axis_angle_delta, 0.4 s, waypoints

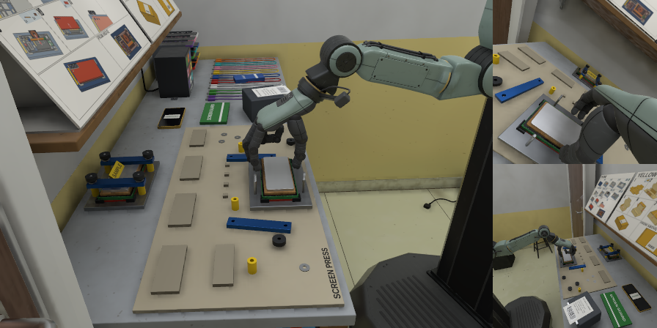R 542 -101 64, 3 1 -100, 94 -33 3, 68, tips 20 13 149, 30 100 150, 8 100 150, -13 49 80. Base. Camera 853 602 504, -28 -82 -50, -94 34 -3

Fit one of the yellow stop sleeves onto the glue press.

position: 0.1 0.0 3.5; gripper: 6.8; thumb: 0.0 0.0 0.0; index: 0.0 0.0 0.0; middle: 0.0 0.0 0.0; ring: 0.0 -0.1 -0.1
base: 0.0 0.0 0.0
